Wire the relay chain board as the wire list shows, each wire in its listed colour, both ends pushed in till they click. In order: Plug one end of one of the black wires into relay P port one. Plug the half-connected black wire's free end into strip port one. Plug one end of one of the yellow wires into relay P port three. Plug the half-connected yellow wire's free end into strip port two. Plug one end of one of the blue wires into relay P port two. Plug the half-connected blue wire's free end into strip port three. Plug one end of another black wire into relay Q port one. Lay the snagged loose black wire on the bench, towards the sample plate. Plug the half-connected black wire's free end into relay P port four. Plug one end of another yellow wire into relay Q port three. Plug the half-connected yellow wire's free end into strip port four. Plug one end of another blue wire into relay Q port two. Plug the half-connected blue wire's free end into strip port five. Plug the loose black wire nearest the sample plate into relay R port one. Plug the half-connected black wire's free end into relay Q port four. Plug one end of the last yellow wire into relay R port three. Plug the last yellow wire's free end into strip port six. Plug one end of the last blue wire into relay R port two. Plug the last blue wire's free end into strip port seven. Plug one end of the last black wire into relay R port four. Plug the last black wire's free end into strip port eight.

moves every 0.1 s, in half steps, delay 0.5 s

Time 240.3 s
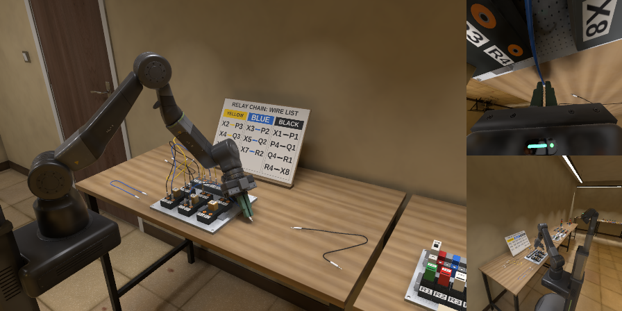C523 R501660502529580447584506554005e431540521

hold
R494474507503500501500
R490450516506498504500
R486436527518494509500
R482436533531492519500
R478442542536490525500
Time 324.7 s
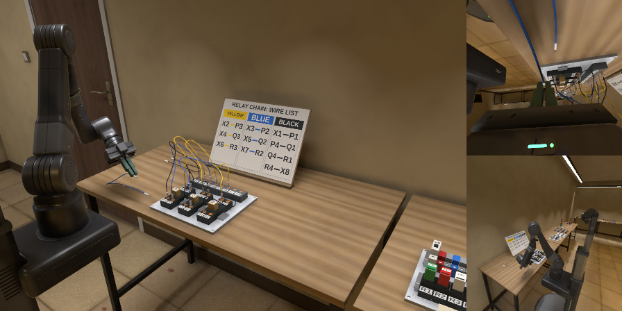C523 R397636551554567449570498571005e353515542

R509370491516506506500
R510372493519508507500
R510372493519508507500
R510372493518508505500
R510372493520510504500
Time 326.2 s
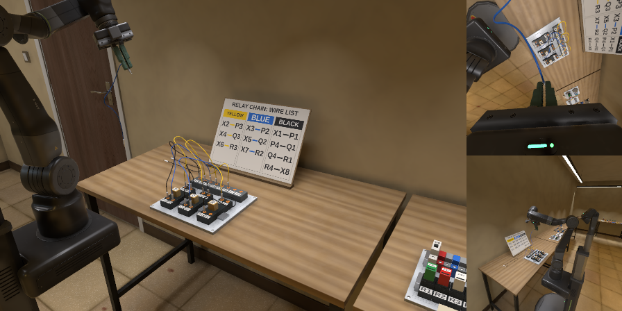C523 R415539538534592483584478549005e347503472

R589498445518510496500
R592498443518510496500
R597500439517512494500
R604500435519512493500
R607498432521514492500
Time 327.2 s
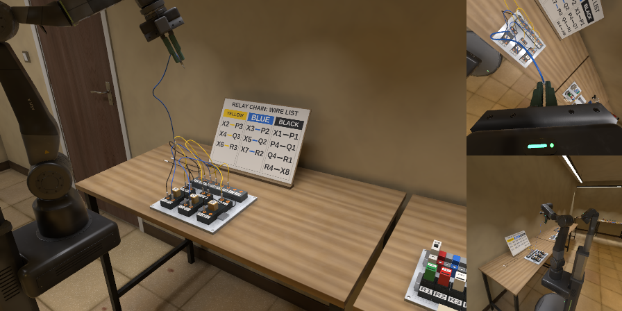C523 R463534506539592509589460521005e351501489

R607498432515512490500
R606496430515512489500
R605496432512512488500
R598496436510510489500
R584504445510508493500
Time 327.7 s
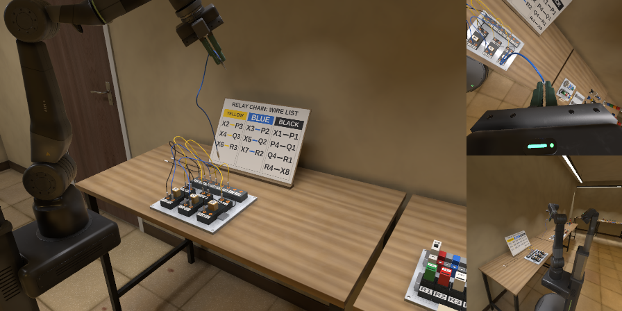C523 R492533487547586520587452503005e375503490

R545542470507504506500
R508584494503500521500
R488608508500500529500
R488618508500500533500
R488622508499500536500
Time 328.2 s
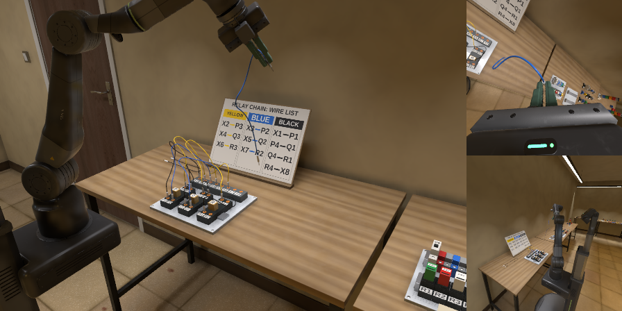C523 R520533469556579524583445489005e401512483

R489622505499498536500
R487620506498500534500
R487618506500500533500
R487610506501502530500
R489596505501502526500
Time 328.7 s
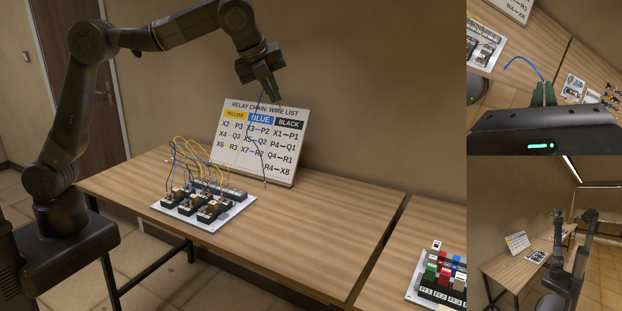C523 R520562469534591525594468488005e411518482

R493556503501500515500
hold
hold
R497496499500500500500
hold
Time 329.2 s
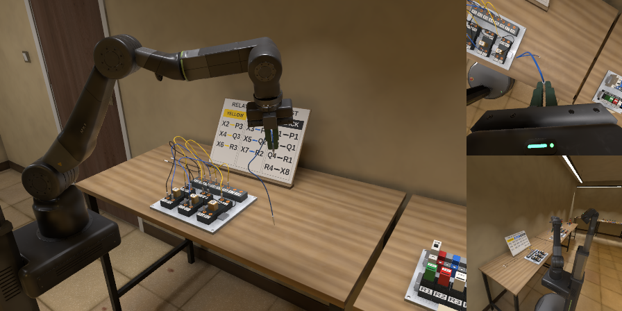C523 R518593470506596526599497488005e425527481

hold
hold
hold
R495498503
R495496503
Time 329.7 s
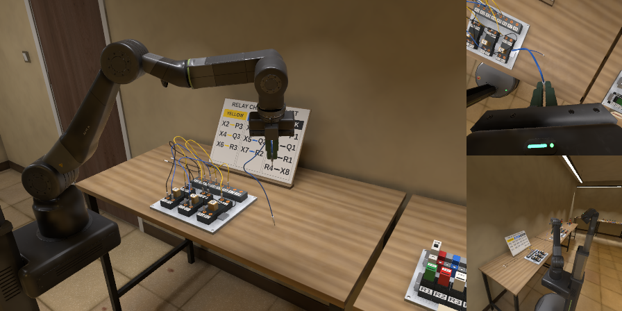C523 R517595470503597526599500488005e426529481

R495496503
hold
R498498501
hold
R496502502
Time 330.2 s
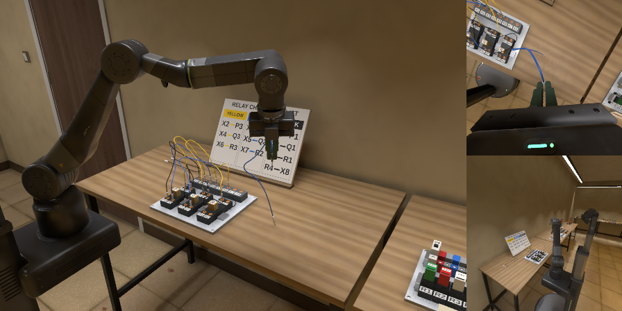C523 R517595470503597526599500488005e426528482

R487538506504500500500
R477584513513500498500
R462610522519500498500
R447612532521500497500
R429602542522500496500
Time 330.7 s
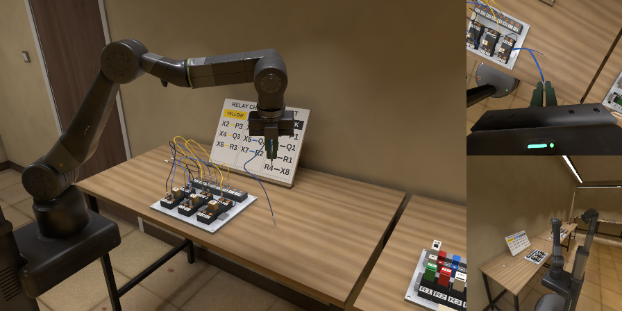C523 R517595471503597526599500488005e426528482

R418590550525500497500
R408576557525500497500
R401564562523500498500
R397548567519500498500
R397536567515500499500
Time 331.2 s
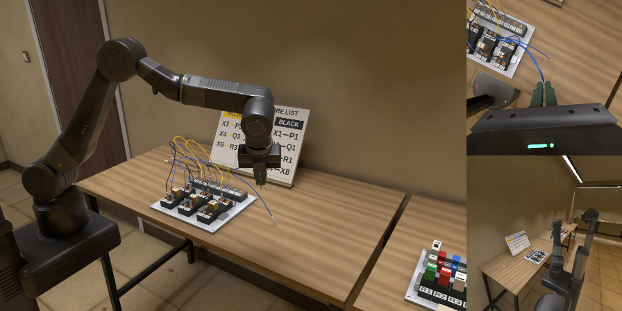C523 R506622478505591542599500488005e423526480

R410538558509500500500
R430544544
R456546528
R478546515
R492530506
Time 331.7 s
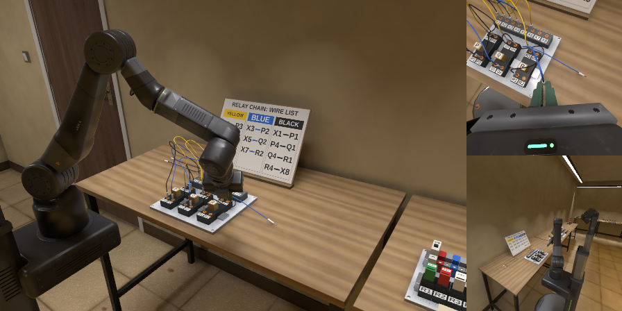C523 R479639495508581558599500488005e416521481

hold
R497498499
hold
hold
hold
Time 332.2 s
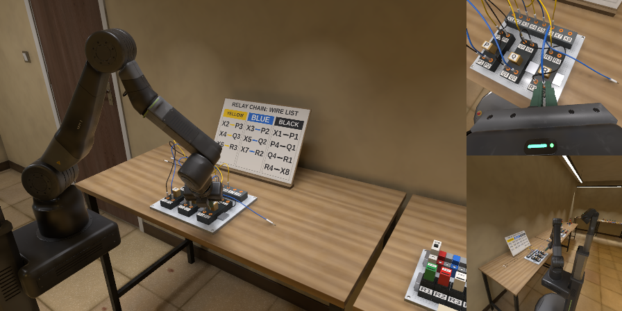C523 R469650502507580560599500488005e419522483

R500500500
hold
hold
hold
hold
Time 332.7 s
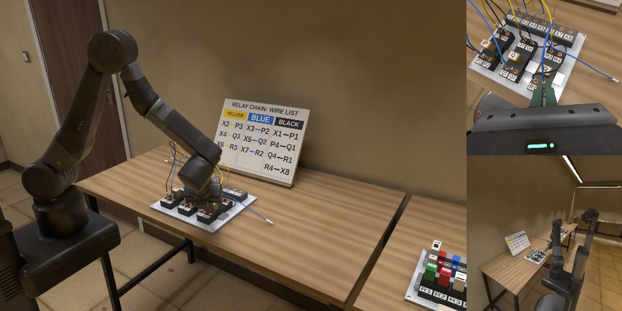C523 R469650502507580560599500488005e419522483

R499504503
R497510504
R498510501
R498510501
R498508501
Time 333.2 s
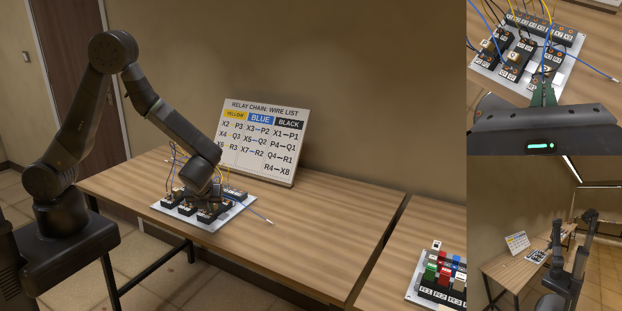C523 R469650502507580560599500488005e419523483

R498508501
hold
hold
hold
R498508501
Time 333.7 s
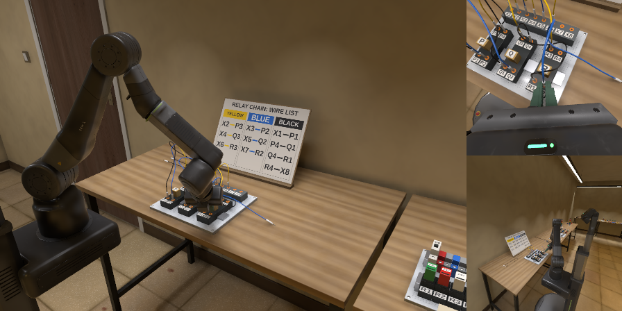C523 R469653502507580560599500488005e421524483

R498514501
R498516501
R498518501
R498516501
R498516501
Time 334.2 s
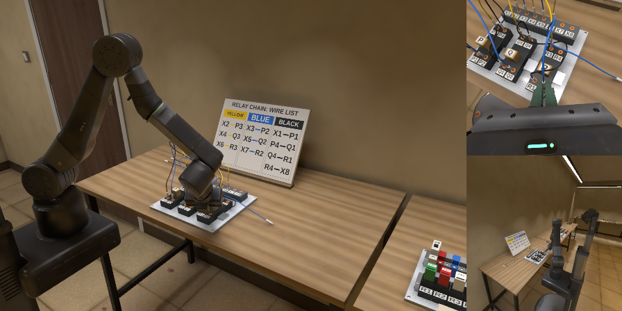C523 R469654502507580560599500488005e422525483

hold
hold
hold
R499508503
R499504503
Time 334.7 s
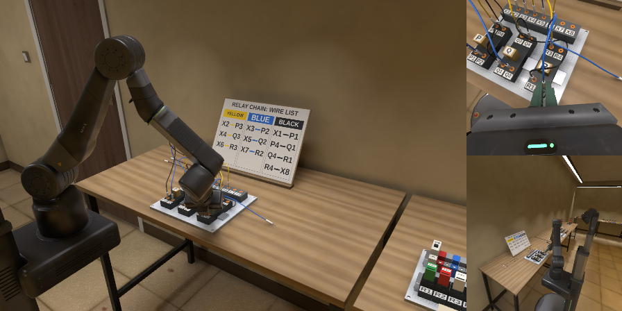C523 R469655502507579561599500488005e423526482

R499500503
R499496503
hold
hold
R498498501502500499510
R498500501502500499509
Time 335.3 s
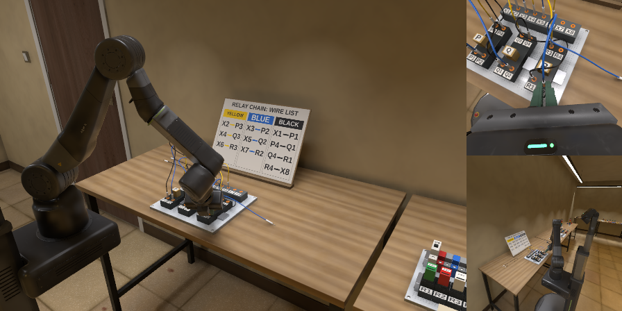C523 R469656502507580560599500488005e423526482

hold
hold
hold
hold
hold
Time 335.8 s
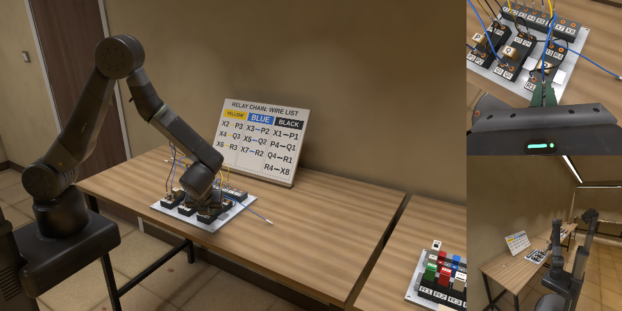C523 R469656502507580560599500488007e423526482

hold
R497480495
R501458488497498499516
R509442487491492500500
R519434493483486501500
R527442501471478500500
R531456510462470500500
R534468515459466497500
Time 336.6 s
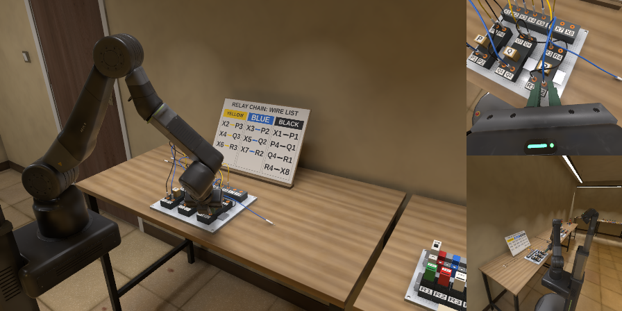C523 R469651500507580559599500488014e420523482

R537474518457466494500
R535476519458466491500
R534478519459466488500
R534478519460466486500
R537478522462466485500
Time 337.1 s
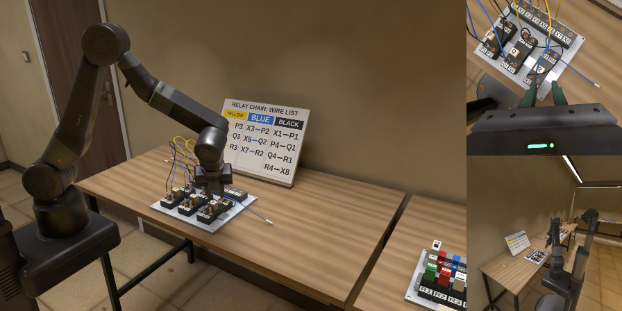C523 R477638501496593535599500511030e413518492

R541476525463468482500
R539476526467470482500
R523484516481482487500
R506494504
hold
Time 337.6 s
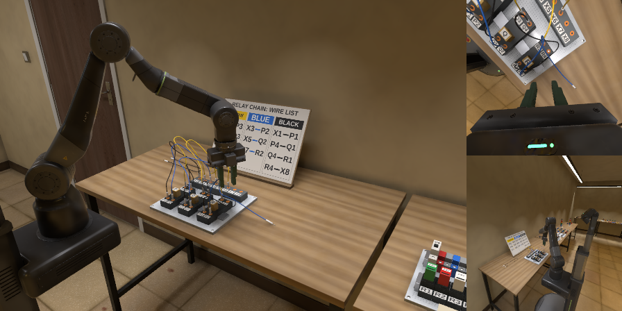C523 R487632506501600497591500542030e412519505

R497498499
hold
hold
R495498498
hold
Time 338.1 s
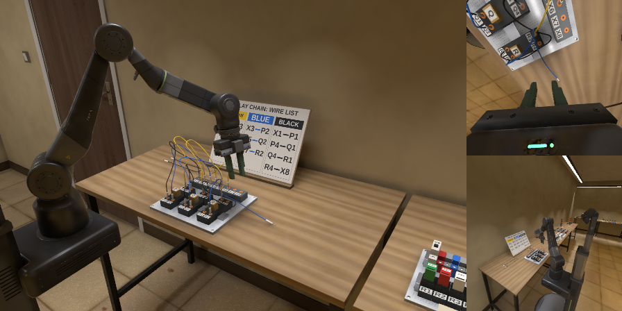C523 R493629510512598482584500554030e411519510

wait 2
R513518500488482499496
R529536502479466497500
R537546504473456495500
R537542503471452490500
R537542503471450485500
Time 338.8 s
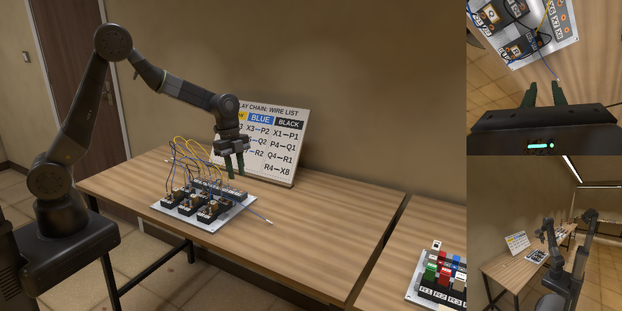C523 R493629510512598483584500554030e411519510

R536544505472452482500
R536546505478462486500
R531542505484476490500
R518524500493488494500
R504506500
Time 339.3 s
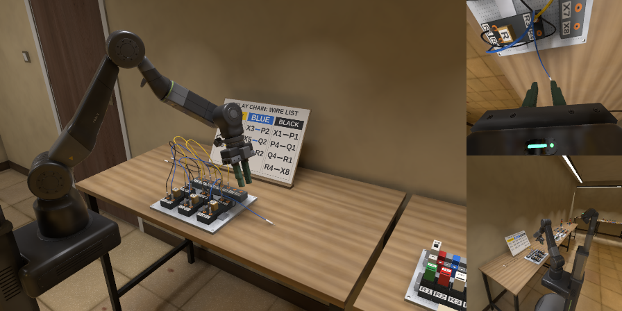C523 R502639510525591468561511579026e419527517

hold
hold
hold
hold
R505508487499500498496
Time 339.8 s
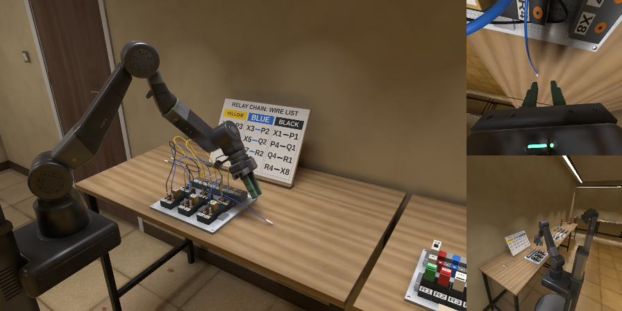C523 R510649511541583463541519589026e425533519

R513518472498500496500
R519528460498500496500
R521534457498500496500
R522538458498502496500
R520538462
R513534472498500496500
R506528484
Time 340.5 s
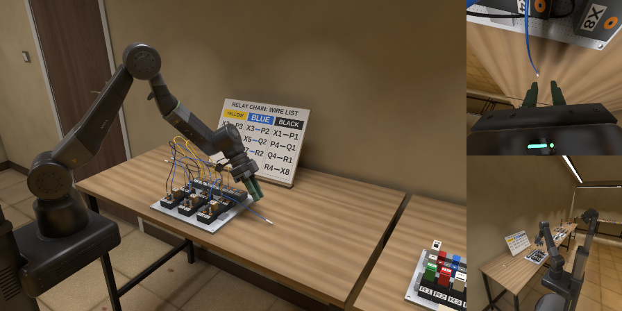C523 R512652507542582463541519589022e429535517

R501520493
R499512498
R498504501
hold
hold
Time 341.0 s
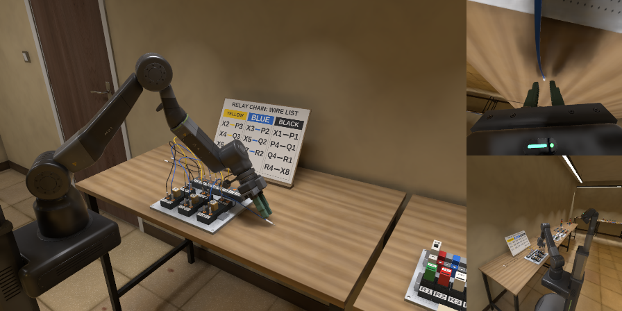C523 R517662498544581461542520589022e437543512

hold
hold
hold
R500496500
hold
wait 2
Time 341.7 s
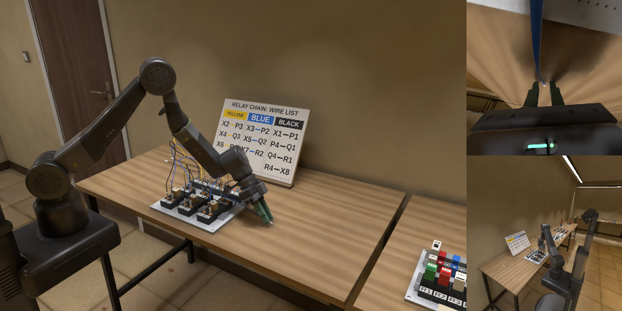C523 R517665497544581461542520589022e438544512

R497498499500500500478
hold
hold
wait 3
R497494499
R496488500
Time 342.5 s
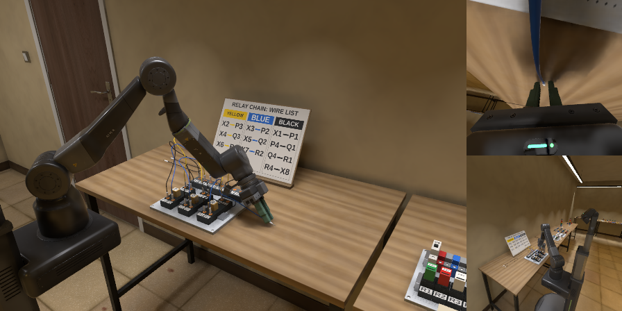C523 R518664497544581461542520589005e438544512

R496476500
R498466501
R498468501
hold
hold
hold
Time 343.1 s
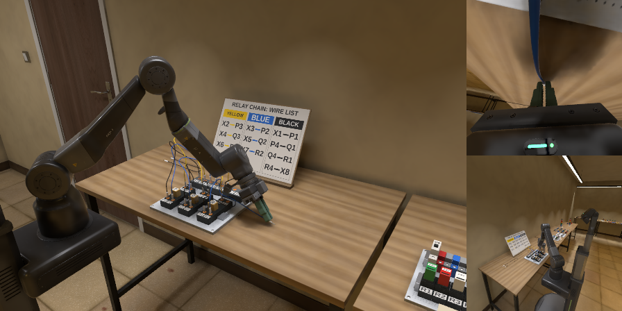C523 R518662497544581461542520589005e437543512

hold
R494474505503500501500
R489452514504502505500
R486444518508506512500
R485450520513510518500
R482452526520512524500
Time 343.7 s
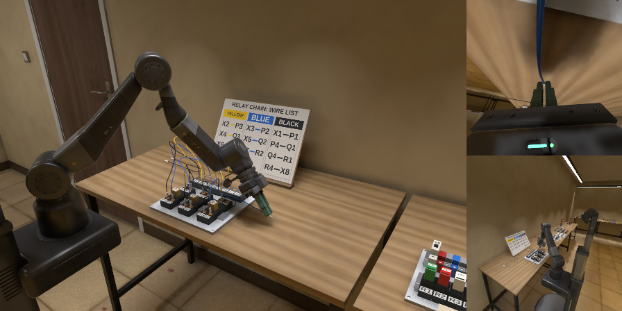C523 R518658498544581461542520589005e435540512

R474454534524514531500
R469458546530516539500
R464466555536518543500
R462476560538520542500
R460486561538522542500
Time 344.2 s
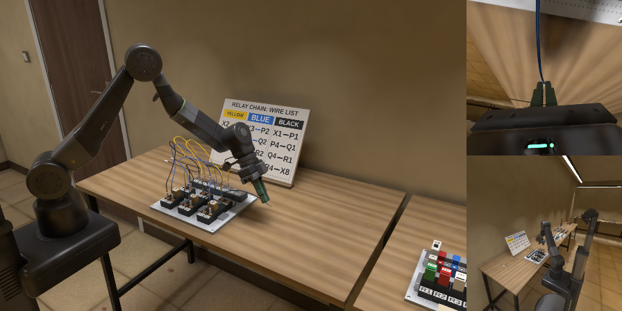C523 R515646503532589468545516588005e427533513

R457494563540522543500
R455502563539522541500
R454510566540524538500
R453516569539524537500
R454528566534522530500
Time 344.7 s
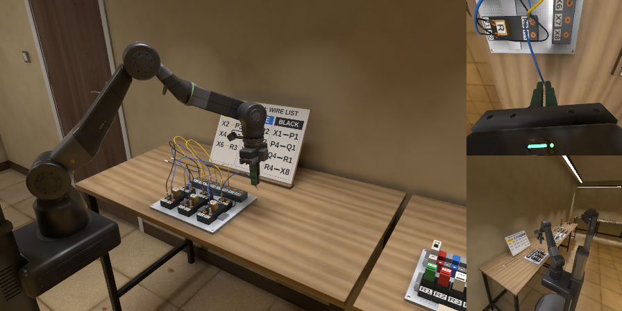C523 R506638518493600496556507583005e429534512

R457540558525518524500
R471546536513510514500
R485544516504504505500
R493526503
R496508500
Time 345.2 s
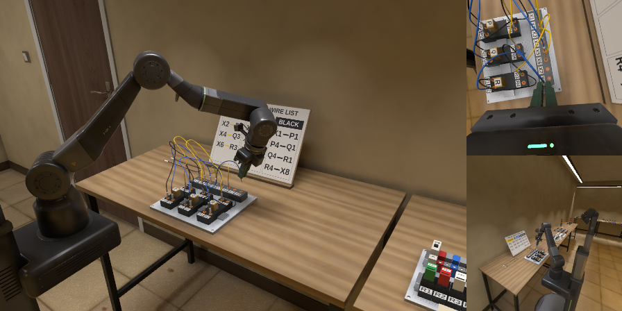C523 R494641536464587535570500572005e435541511

hold
hold
R497504499
R497510499
R498512501
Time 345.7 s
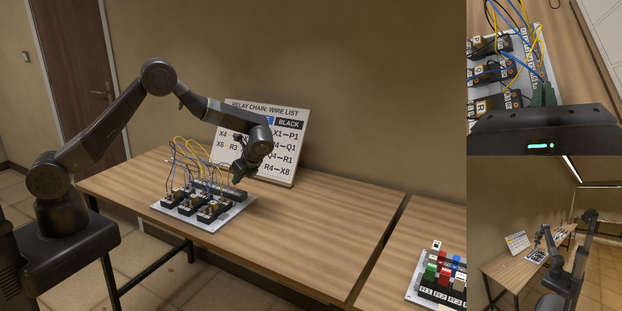C523 R490650541461582542573500568005e438545512

R498508501
R497508499
R497508499
hold
hold
R497508499
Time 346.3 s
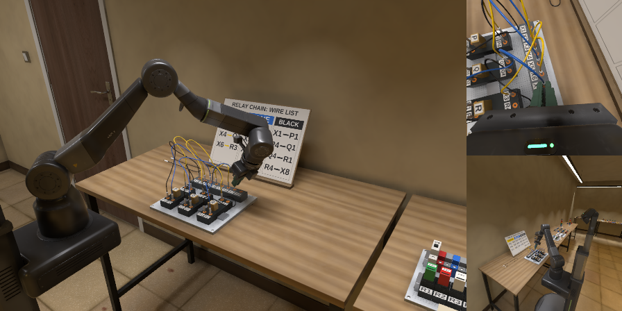C523 R490652541461582542573500568005e439546512

R497514499
R497518499
R497520499
R497522499
R497518499
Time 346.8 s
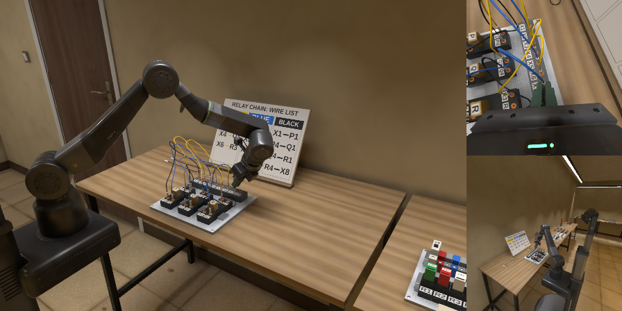C523 R490653541461582542573500568005e440547512

hold
R497516499
hold
hold
R497510499
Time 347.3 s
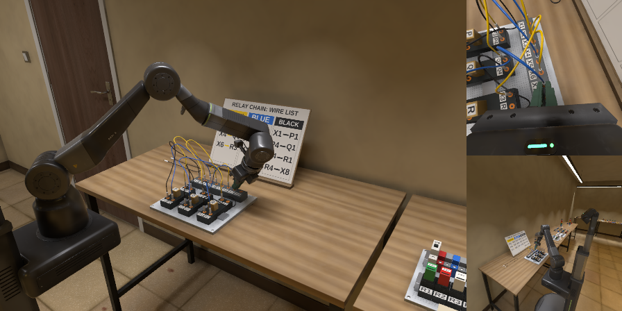C523 R490655541460581542573500568005e441548512

R497504499
R497500499
R497496499
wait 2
R497498499500500500510
hold
R497500499
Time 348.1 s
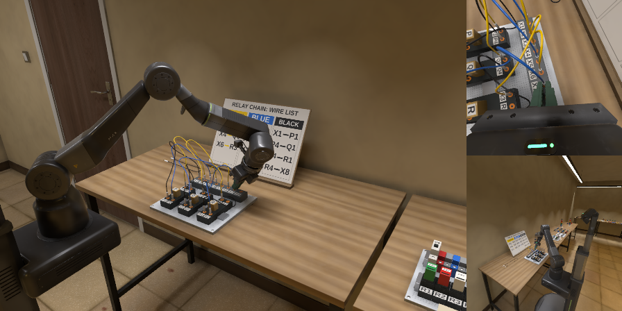C523 R490655541461582542573500568005e440548512

hold
hold
hold
hold
hold
R506474493
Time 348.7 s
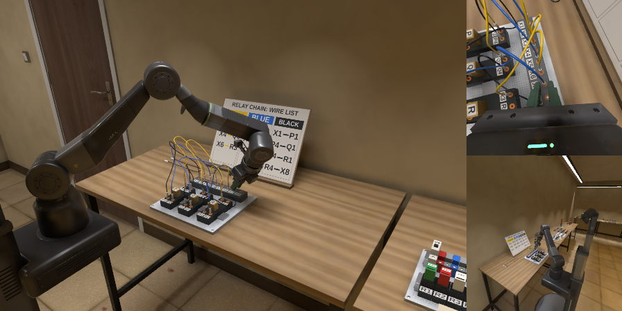C523 R490655541461582542573500568015e440548512

R516448486499502498500
R535426477497510495500
R554414470493520494500
R574410469488530493500
R583408474484538490511
R561394484481544489500
R530378497480546490500
R493370514478550491500
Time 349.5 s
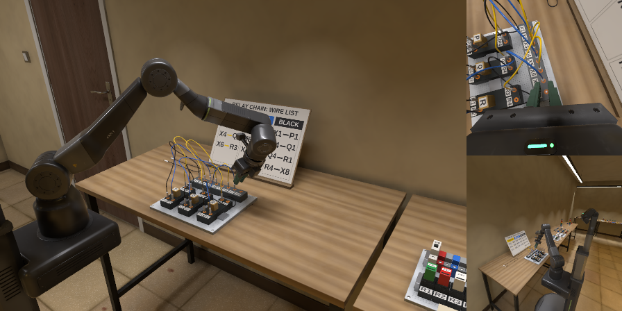C523 R496643538465584542577500564015e438543509

R470380530477554493500
R444406555476554496500
R428440576473554499500
R419472587474554501500
R418494588475554503500
